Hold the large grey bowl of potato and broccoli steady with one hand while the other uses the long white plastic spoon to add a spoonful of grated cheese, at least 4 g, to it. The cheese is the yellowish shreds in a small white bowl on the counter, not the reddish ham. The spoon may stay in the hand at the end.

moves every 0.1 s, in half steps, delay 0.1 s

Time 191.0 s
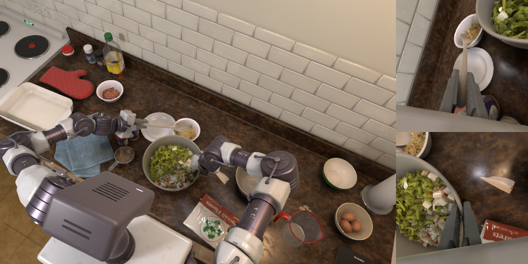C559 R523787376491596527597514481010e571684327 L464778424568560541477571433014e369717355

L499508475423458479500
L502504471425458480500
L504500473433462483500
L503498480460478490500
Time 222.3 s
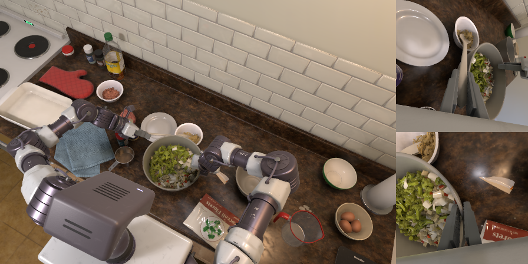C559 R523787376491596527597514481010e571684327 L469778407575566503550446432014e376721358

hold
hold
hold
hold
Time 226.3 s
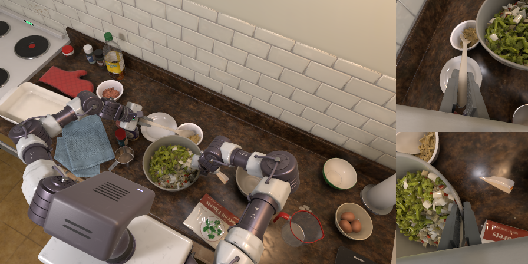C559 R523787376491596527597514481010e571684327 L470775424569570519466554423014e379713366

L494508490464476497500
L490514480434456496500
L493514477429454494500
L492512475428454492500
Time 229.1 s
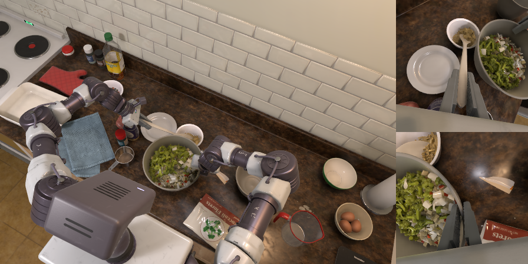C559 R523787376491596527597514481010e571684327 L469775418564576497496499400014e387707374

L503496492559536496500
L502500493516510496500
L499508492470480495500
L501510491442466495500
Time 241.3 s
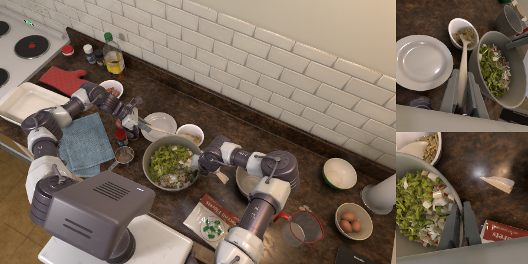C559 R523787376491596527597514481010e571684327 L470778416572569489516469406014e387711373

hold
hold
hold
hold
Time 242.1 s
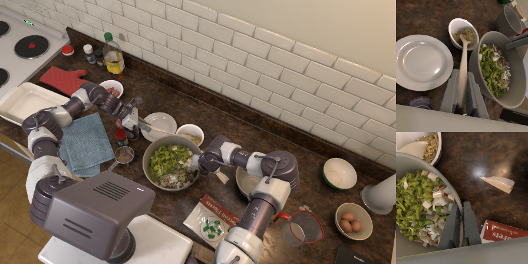C559 R523787376491596527597514481010e571684327 L469778416572568489515469406014e387711373

hold
hold
hold
hold
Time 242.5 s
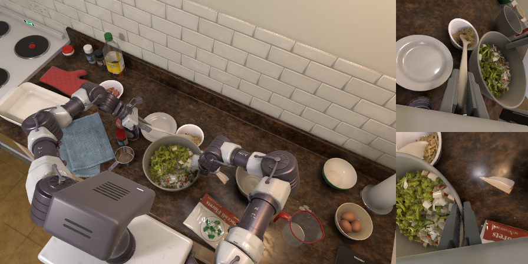C559 R523787376491596527597514481010e571684327 L470778416572568489515469406014e387711373

hold
hold
hold
hold
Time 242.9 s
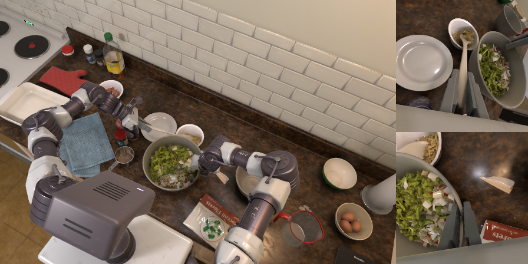C559 R523787376491596527597514481010e571684327 L470778416572568489515469406014e387711373

hold
hold
hold
hold
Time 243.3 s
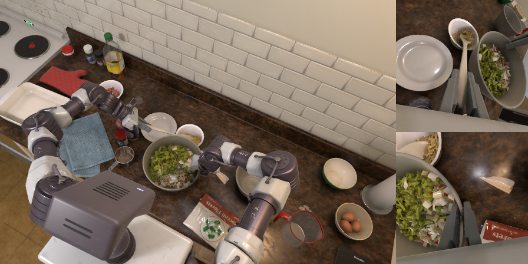C559 R523787376491596527597514481010e571684327 L470778416572568489515469406014e387711373

hold
hold
hold
L500496496496496500500
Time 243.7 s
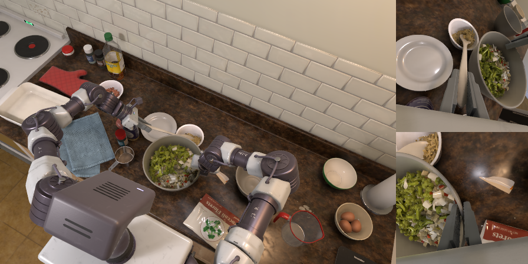C559 R523787376491596527597514481010e571684327 L470778416572568489515469406014e387711373

L502492488470482499500
L502488482445470498500
L502484484455476496500
L501482491481490497500
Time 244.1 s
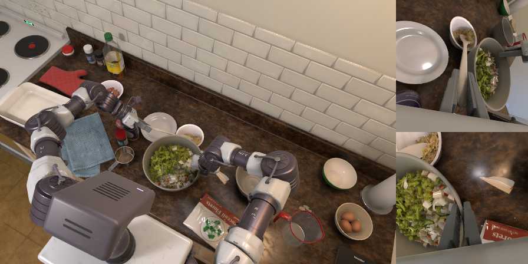C559 R523787376491596527597514481010e571684327 L470777414574565483528447420014e389712373

L498482494498498494500
L497482497502500495500
L495486498507500495500
L495488498511502496500
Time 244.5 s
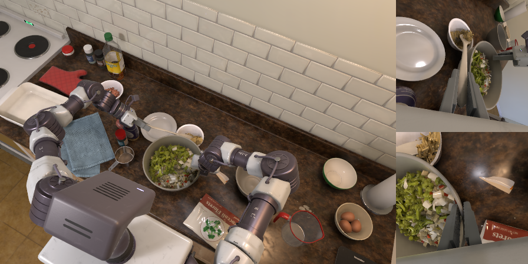C559 R523787376491596527597514481010e571684327 L469773414577562483527445421014e388712373

L493492498515502494500
L495492498515502494500
L493492498515500494500
L493492498515500494500
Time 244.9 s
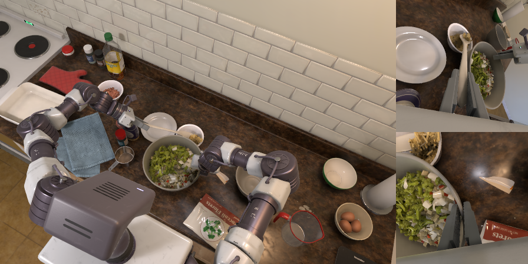C559 R523787376491596527597514481010e571684327 L468772415579561488525451416014e384712370

L492492497514500492500
L490492495512500491500
L489494494512498491500
L490494495512496491500
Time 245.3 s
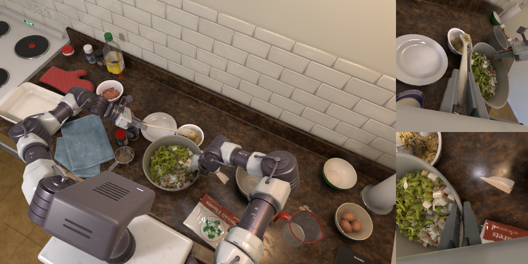C559 R523787376491596527597514481010e571684327 L466771415582557494523458412014e379713366

hold
L499496496504500499500
hold
hold
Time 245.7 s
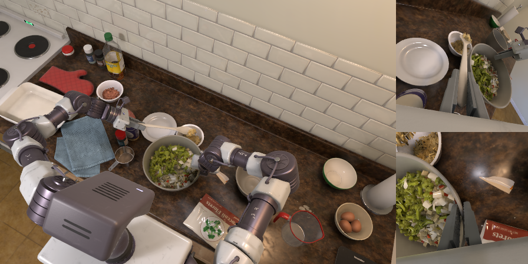C559 R523787376491596527597514481010e571684327 L465771414583555497523461411014e375713363

L500498496
hold
hold
L499494498504500494500
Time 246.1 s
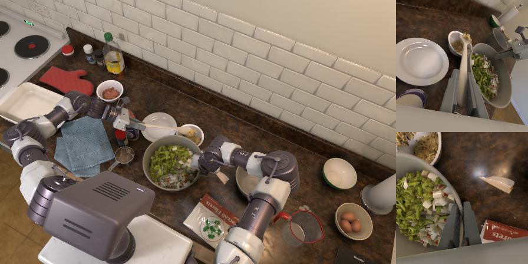C559 R523787376491596527597514481010e571684327 L465771414583555497523461411014e375713363

L500490500513502489500
L498484501516504485500
L497480499514504482500
L497478497510502481500
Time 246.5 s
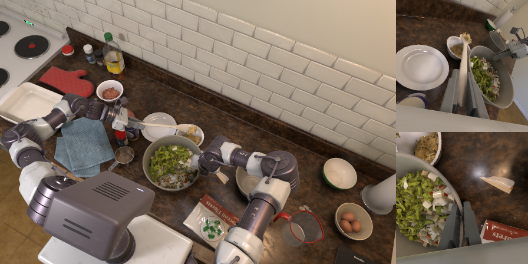C559 R523787376491596527597514481010e571684327 L464769415587549500518467407014e374714361

L495474493505500481500
L488476481502502482500e485496489
L481480467501506487500
L474490455502510493500
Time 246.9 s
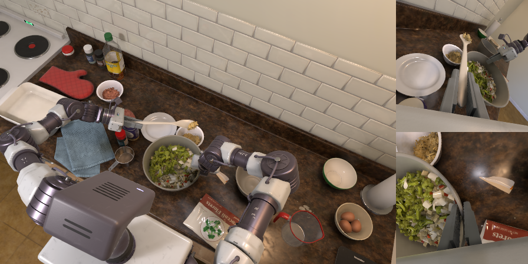C559 R523787376491596527597514481010e571684327 L463765413593537500513468406014e371714358

L472494451500512496500
L469498448499512498500
L468498446500512500500
L470498445500512500500
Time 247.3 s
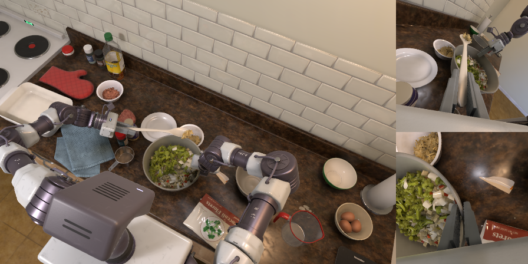C559 R523787376491596527597514481010e571684327 L456764404593535493504468405014e365710355

L470498445500512500500
L470500445498510501500
L471500447496510501500
L478498455484506502500
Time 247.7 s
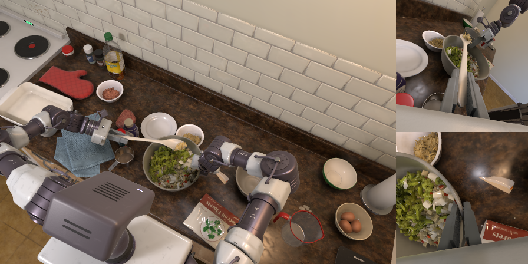C559 R523787376491596527597514481010e571684327 L450764393592535485497467405014e360705351

L489498466466500507500
L497498475451492511500
L502496482441490515500
L503494486437488514500
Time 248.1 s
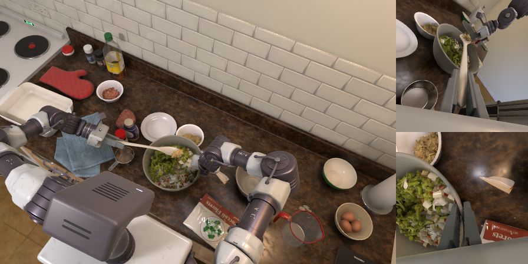C559 R523787376491596527597514481010e571684327 L448764387591535476503439421014e359704351

L504492488435488515500
L506492487435486515500
L506488487434482513500
L505484485435480510500
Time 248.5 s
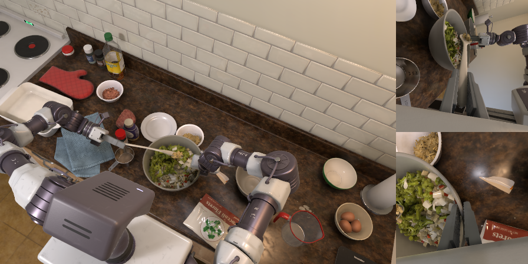C559 R523787376491596527597514481010e571684327 L449763385590532470517411458014e362708353

L505482485435480509500
L506482489435480509500
L507482491435482510500
L509480494435480510500
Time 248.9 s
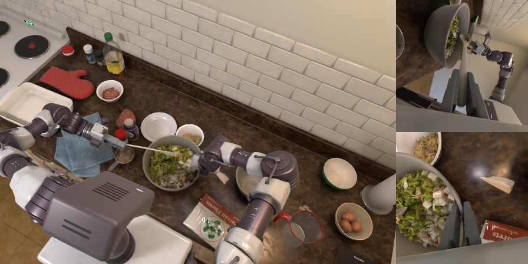C559 R523787376491596527597514481010e571684327 L449760384592524470527404506014e363712351

L509480496435480509500
L508482499435480509500
L508482503437480510500
L508484503442482510500
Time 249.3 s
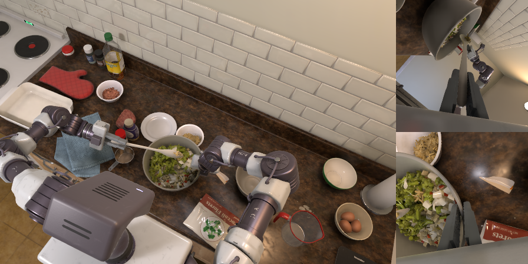C559 R523787376491596527597514481010e571684327 L451756384595518474529420552014e364718347

L508486503449484507500
L505490502461488505500
L503492503474492504500
L502496499486496501500
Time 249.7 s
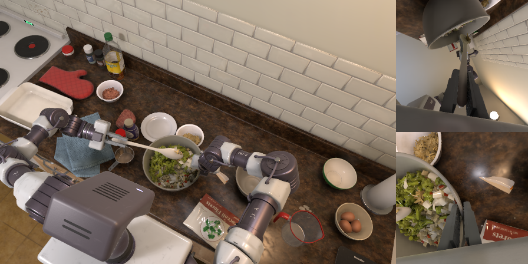C559 R523787376491596527597514481010e571684327 L452755386596515477527438574014e364721345

L501496497494498500500
hold
hold
hold
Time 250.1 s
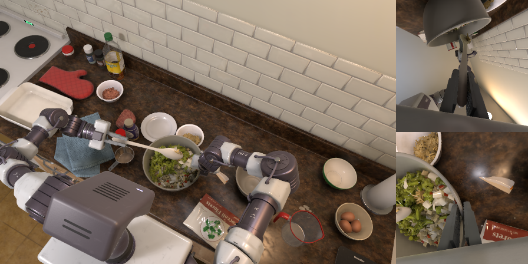C559 R523787376491596527597514481010e571684327 L452755386596514478526442577014e365722344

hold
hold
L502496495
hold
hold
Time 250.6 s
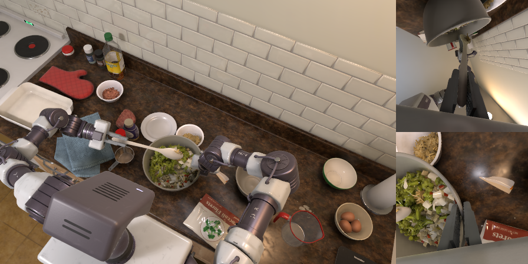C559 R523787376491596527597514481010e571684327 L452754386596514478526442577014e365722344

hold
L499500492513504499500
L497504488529510497500
L495506483548516496500
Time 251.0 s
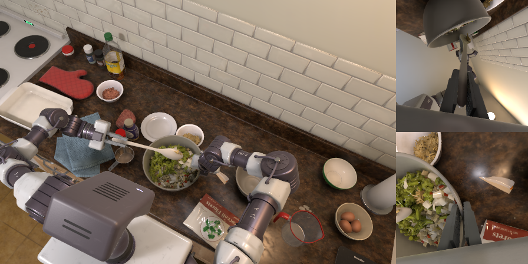C559 R523787376491596527597514481010e571684327 L452755385596516476528435571014e364721345

L494510479561522496500
L491514478573526495500
L489518478583530493500e488456520
L489520478589532491500e486456514
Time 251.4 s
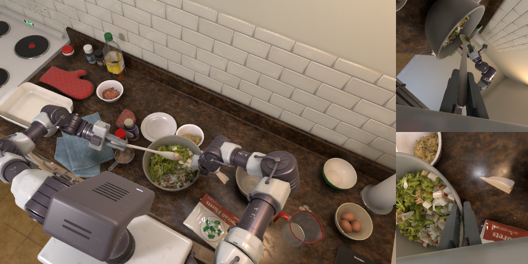C559 R523787376491596527597514481010e571684327 L450758382593524471533412533014e363716347

L488520481590532493500
L489520483590532493500
L490520485588530493500
L491520488587530492500
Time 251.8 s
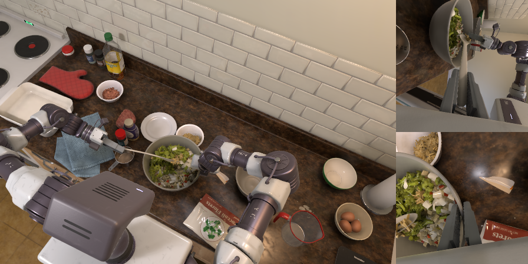C559 R523787376491596527597514481010e571684327 L448762379587539470528410466014e359707349

L493520492590532493500
L491518495590532493500
L491516495590532493500
L494514496588530493500
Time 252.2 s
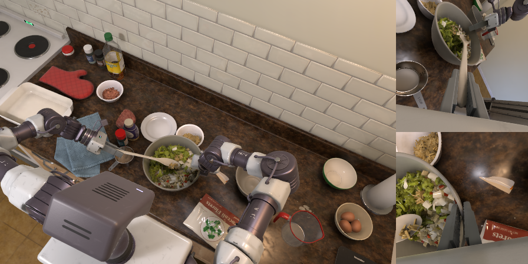C559 R523787376491596527597514481010e571684327 L446767378584551480511448415014e354699346

L497510497586530494500
L497508497578528495500
L497506497565524496500
L497504497550516495500
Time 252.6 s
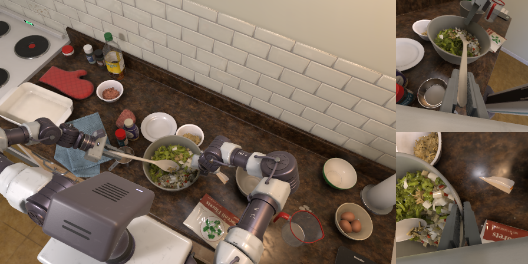C559 R523787376491596527597514481010e571684327 L445770378583556495488509401014e351688345

L499500496535512495500
L499498496516506498500
hold
hold
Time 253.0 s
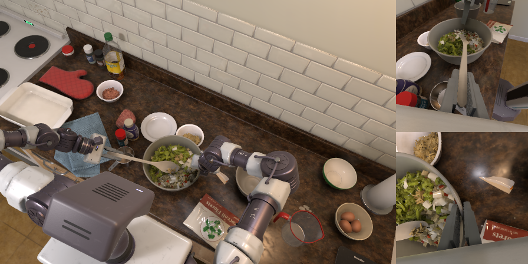C559 R523787376491596527597514481010e571684327 L445770378584555499483524404014e351686345

hold
hold
hold
R501498497499502496530 L500498496502500499500
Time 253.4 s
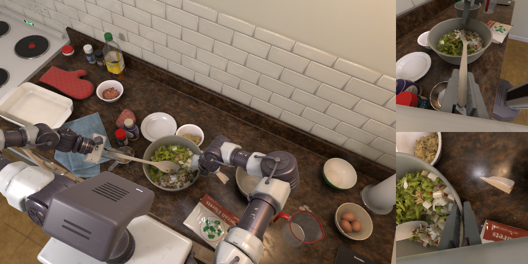C559 R523787376491596527597514481010e571684327 L445770378584555499483524404014e351686346

hold
hold
hold
hold
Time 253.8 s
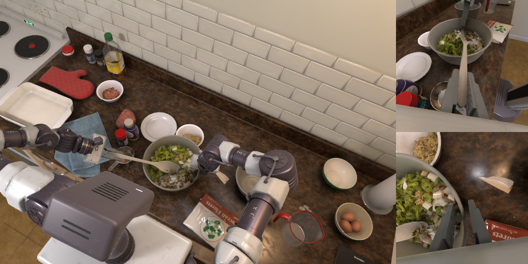C559 R523787376493596527597513480031e570684327 L445770378584555500483525405014e351686345

hold
R502496495
R502486493
R503472490502500499507
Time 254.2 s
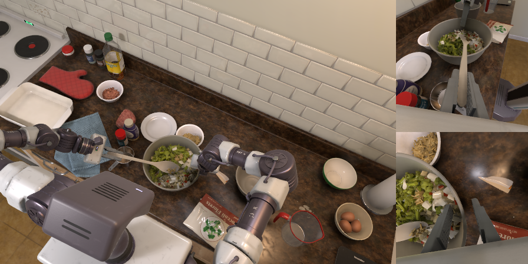C559 R523786375493596527597512480040e570683327 L445770378584555499483525405014e351686345

R506454487
R510442481500500500517
R526432479
R544432481498500501514
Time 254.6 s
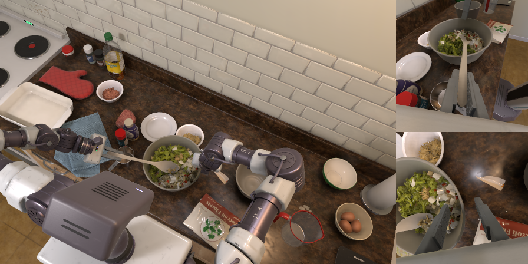C559 R525775373493596527597512481059e575675324 L445770378584555499483525405014e351686345

R555438482500500500500
R552448486500500500507
R541462488
R527474492
